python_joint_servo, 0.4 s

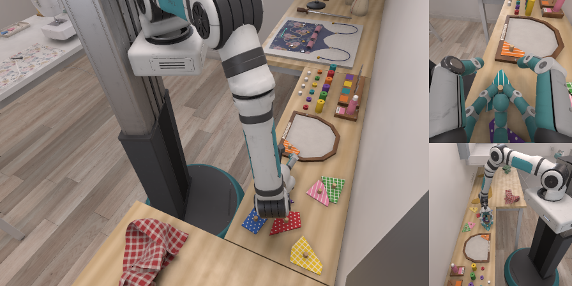R joints 55 74 86 -142 -70 159, 395 -231 25, 15 81 -57, 49 -56 -66, 45, tips 0 -59 146, 57 -18 147, 8 10 148, 13 -17 93, -12 -5 148. Torso joints 861. Base. Camera 298 -751 714, -12 67 -73, 99 10 -8
arm.servo_j([0.969, 1.294, 1.499, -2.481, -1.222, 2.774])
arm.gripper.move(0.045)
arm.move_thumb(0.000, -0.059, 0.146)
arm.move_index(0.057, -0.018, 0.147)
arm.move_middle(0.008, 0.010, 0.148)
arm.move_ring(0.013, -0.017, 0.093)
arm.move_little(-0.012, -0.005, 0.148)
torso.move(0.861)
base.move(0.000, 0.000, 0.000)

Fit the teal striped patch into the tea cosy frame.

arm.servo_j([0.967, 1.276, 1.514, -2.480, -1.224, 2.776])
arm.gripper.move(0.042)
arm.move_index(0.056, -0.019, 0.147)
arm.move_middle(0.003, 0.006, 0.144)
arm.move_little(-0.006, -0.001, 0.144)
